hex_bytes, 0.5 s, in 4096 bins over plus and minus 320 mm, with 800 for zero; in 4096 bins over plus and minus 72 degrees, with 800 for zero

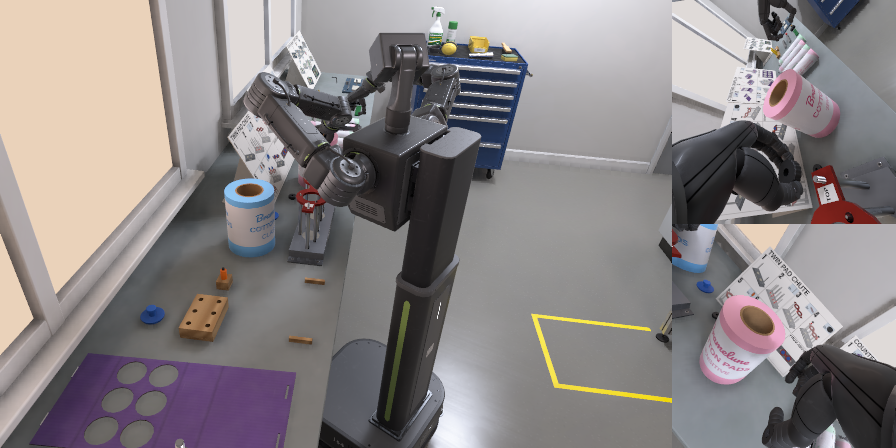R 107 689 1851, 0 100 0, -100 0 -6, 20, tips 14 16 91, 14 61 91, 5 36 62, -9 33 56, -18 33 50. L -12 693 1513, -23 97 -6, 23 0 -97, 22, tips 14 -22 104, 20 -57 105, 5 -57 105, -9 -36 47, -18 -35 42. Base. Camera 1735, 3 55 84, 100 -5 0

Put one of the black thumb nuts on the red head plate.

800800800800800800BF080080080080080080080080080080080080080080080082681287F7FA8007F3E88800800800800800800800800800800800800800800800800800800
